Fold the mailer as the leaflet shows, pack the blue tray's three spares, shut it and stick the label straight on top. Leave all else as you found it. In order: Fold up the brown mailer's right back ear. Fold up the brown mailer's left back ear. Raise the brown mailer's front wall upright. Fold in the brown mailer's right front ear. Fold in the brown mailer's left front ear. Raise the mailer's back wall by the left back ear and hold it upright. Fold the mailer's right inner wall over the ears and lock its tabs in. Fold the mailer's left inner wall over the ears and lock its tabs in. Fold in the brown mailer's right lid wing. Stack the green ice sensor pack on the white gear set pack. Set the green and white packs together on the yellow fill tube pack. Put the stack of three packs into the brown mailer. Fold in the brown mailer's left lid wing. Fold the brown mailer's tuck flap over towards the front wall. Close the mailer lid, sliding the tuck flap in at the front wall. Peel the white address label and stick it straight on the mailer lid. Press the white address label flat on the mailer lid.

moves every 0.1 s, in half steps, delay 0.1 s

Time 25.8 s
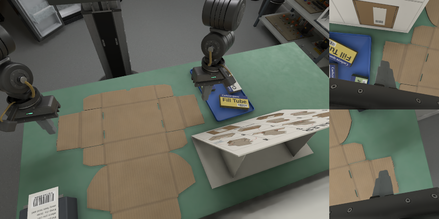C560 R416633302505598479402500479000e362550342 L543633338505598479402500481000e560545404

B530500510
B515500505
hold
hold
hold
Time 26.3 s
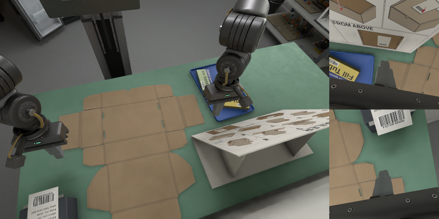C560 R425636285505598481403500476000e368549328 L551636325504598481403500478000e566545397

hold
L503506493502500501500
hold
hold
L497498501
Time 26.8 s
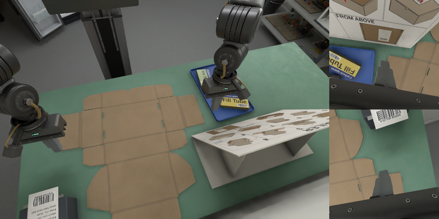C560 R424635288505598480403500476000e369550328 L550635327505598480402500478000e565546396

hold
R497494507 L499498508
L501534503
R502506494 L501570503500500500500
L500584504
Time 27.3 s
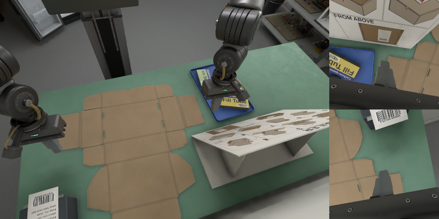C560 R424635288505598480403500476000e369550328 L549639328505598480402500478000e565550395

L498578506
L497556503
L497536501
L492516499
L487506501
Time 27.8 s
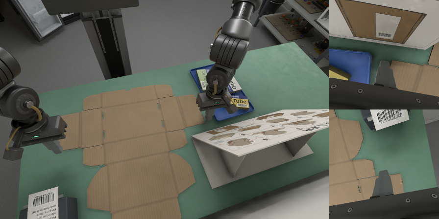C560 R424634288505598480403500476000e369550328 L549655328505598480402500478000e565558393

L473500502
L462496504
L471480501
L488462497500500500540
L472464484500500500540e484474485
